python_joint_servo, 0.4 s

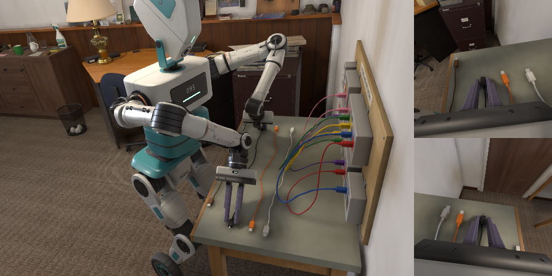R joints 107 14 -130 102 -99 90 -25, 472 -231 18, 23 -62 -75, -94 -35 0, 22. L joints 110 36 -136 129 -86 94 16, 261 335 18, -23 63 -74, 94 35 0, 20. Torso joints 288. Base. Camera 921 -790 769, -58 63 -52, 78 62 -11
right.servo_j([1.873, 0.245, -2.270, 1.787, -1.726, 1.564, -0.434])
right.gripper.move(0.022)
left.servo_j([1.926, 0.633, -2.372, 2.258, -1.495, 1.646, 0.274])
left.gripper.move(0.020)
torso.move(0.288)
base.move(0.000, 0.000, 0.000)

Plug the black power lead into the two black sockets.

right.servo_j([1.889, 0.250, -2.263, 1.797, -1.715, 1.573, -0.440])
right.gripper.move(0.000)
left.servo_j([1.946, 0.639, -2.362, 2.268, -1.477, 1.659, 0.268])
left.gripper.move(0.000)
